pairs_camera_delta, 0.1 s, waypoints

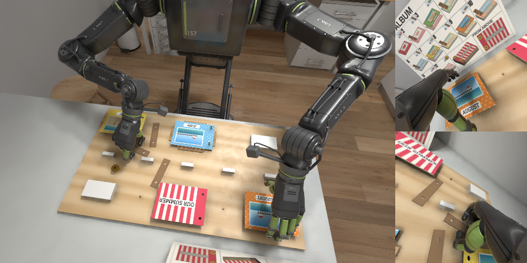R -216 68 699, -1 54 84, -40 77 -50, 15, tips 17 26 106, 17 68 108, 6 44 74, -10 40 66, -21 39 59. L 200 215 554, -3 52 85, 10 -85 52, 96, tips 15 21 117, 21 -115 119, 4 -117 119, -13 -116 116, -27 -110 98. Base. Camera 636, 2 -54 -84

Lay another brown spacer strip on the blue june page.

R: position x=+0 y=+1 z=+1 grip=-2 thumb thumb_x=+0 thumb_y=+1 thumb_z=+0 index index_x=+0 index_y=-4 index_z=+0 middle middle_x=+0 middle_y=-1 middle_z=+0 ring ring_x=+0 ring_y=+0 ring_z=+0 little little_x=+0 little_y=-1 little_z=+1 | L: position x=+1 y=+4 z=+5 rotation rx=+0.0 ry=+0.1 rz=+0.0 thumb thumb_x=+0 thumb_y=+0 thumb_z=+0 index index_x=+0 index_y=+0 index_z=+1 middle middle_x=+0 middle_y=+2 middle_z=+2 ring ring_x=+0 ring_y=+1 ring_z=+0 little little_x=-1 little_y=-2 little_z=-3 | base forward=+0 left=+0 turn_left=+0.0
